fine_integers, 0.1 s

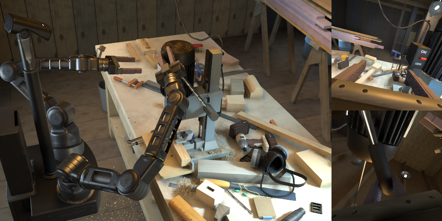R 495 -24 643, 13 94 31, -78 29 -55, 28. L 450 283 437, 98 0 -18, 0 -100 0, 110. Camera 18 -1395 1357, 27 78 -57, 95 -32 1
49484,-2420,64313,-11033,6673,7051,2762,44954,28283,43723,-24046,4,-20132,10954

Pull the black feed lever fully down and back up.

54708,-2459,67161,-9626,8121,7122,0,44974,28268,43703,-24063,17,-20120,10954
